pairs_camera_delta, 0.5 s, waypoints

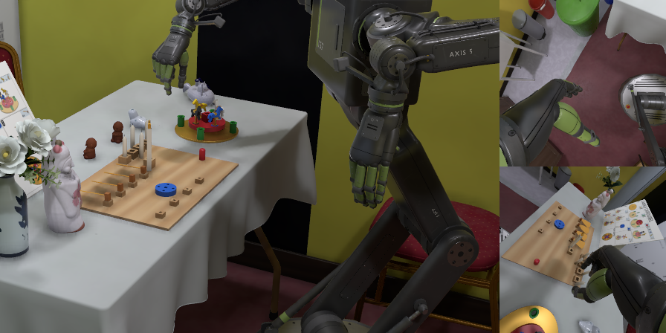R -198 -210 2201, -2 90 44, -47 38 -79, 26, tips 15 18 125, 15 75 125, 6 43 74, -10 41 66, -22 39 60. L 229 12 1493, 33 60 73, 58 -74 35, 96, tips 15 12 123, 21 -106 124, 4 -106 125, -13 -107 122, -28 -104 102. Base. Camera 1635, 6 -91 -41

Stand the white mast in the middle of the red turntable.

R: position x=-14 y=+2 z=-86 rotation rx=-0.2 ry=-19.0 rz=-7.5 grip=+1 thumb thumb_x=+0 thumb_y=+0 thumb_z=+0 index index_x=+0 index_y=+0 index_z=-1 middle middle_x=+0 middle_y=+0 middle_z=+0 ring ring_x=+0 ring_y=+0 ring_z=+0 little little_x=+0 little_y=+0 little_z=+0 | base forward=+0 left=+0 turn_left=+0.0
